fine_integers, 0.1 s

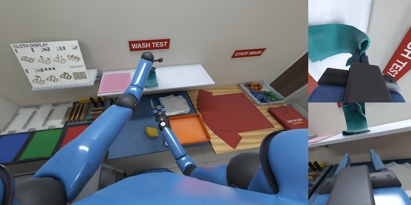R 626 -76 1112, 99 13 4, 13 -99 0, 62. L 845 -45 1282, 69 -6 -72, 72 -7 69, 7. Base. Head -6 52. Camera 105 -8 1761, 61 -7 -79, -11 -99 0
62639,-7598,111239,-21099,-1412,-21938,6181,84465,-4534,128168,18395,16780,6784,695,0,0,0,-1058,9064

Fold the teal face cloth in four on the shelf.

62630,-7595,111241,-21099,-1413,-21938,6181,84401,-4529,127724,18406,16792,6771,45,3,16,3,-1047,9077
